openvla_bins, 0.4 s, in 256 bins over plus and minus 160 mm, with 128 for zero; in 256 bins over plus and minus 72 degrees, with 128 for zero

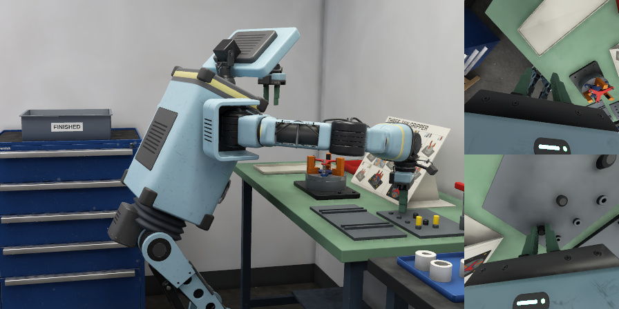R 537 169 1804, -1 99 16, -41 15 -90, 15. L 164 -220 2407, -1 99 17, 77 12 -62, 38. Base. Camera 487, 1 -99 -17

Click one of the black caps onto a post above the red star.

128 66 119 128 128 128 16 128 128 128 128 128 128 89 128 128 128
